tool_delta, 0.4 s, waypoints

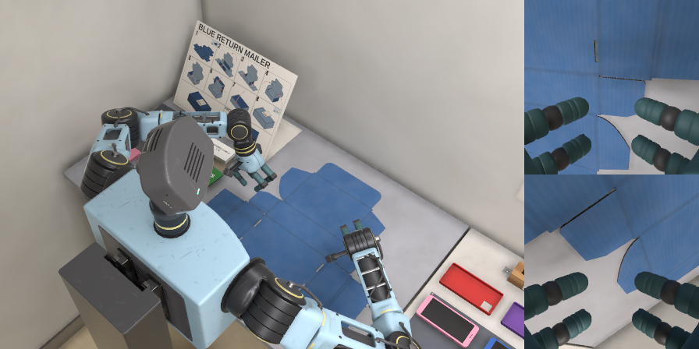R 261 1343 863, 15 85 50, -37 -42 83, 34, tips 19 -25 110, 19 25 110, -19 25 110, -19 -25 110. L -20 1320 1059, 20 97 -17, -73 26 64, 34, tips 19 25 110, 19 -25 109, -19 -25 109, -19 25 109. Base. Camera 1410, 0 77 64, 100 0 0

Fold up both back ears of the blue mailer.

R522494467512552454500i500500500m500500500r500500500 L500500500500500500501t500500500i500500500m500500500r500500500 B500500500
